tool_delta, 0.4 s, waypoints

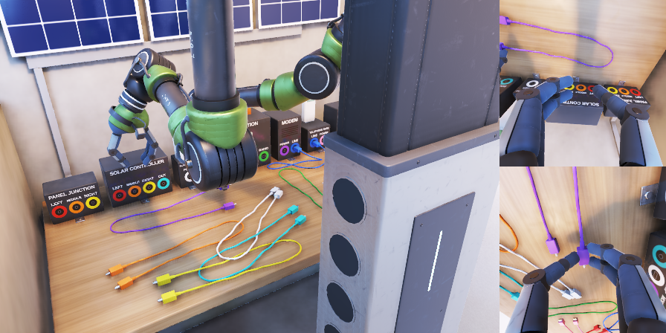R -100 535 965, 6 100 3, -36 0 93, 10, tips 0 -12 143, 12 14 146, -12 14 146. L -303 403 868, -8 98 15, -88 0 -48, 29, tips 0 24 146, 12 -22 147, -12 -22 147. Base. Camera 584, -2 45 89, 100 4 0

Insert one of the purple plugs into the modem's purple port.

R501500501500500500490t500536474i500467481m500467481 L500500500500500500501t500500500i500499500m500499500 B500500500
